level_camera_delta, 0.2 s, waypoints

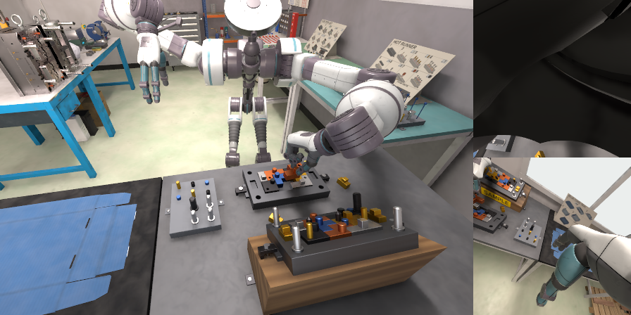R -270 289 719, 0 100 0, 0 0 -100, 119, tips 21 -14 152, 30 130 154, 6 130 155. L 183 451 490, -5 100 8, 52 9 -85, 0, tips 20 -42 153, 25 -72 155, 8 -50 84. Base. Camera 573, -1 64 77, 100 1 0

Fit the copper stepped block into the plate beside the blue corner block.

R500500501500500500500 L487515495500501500500t505479493i502521492m500500500 B500500500
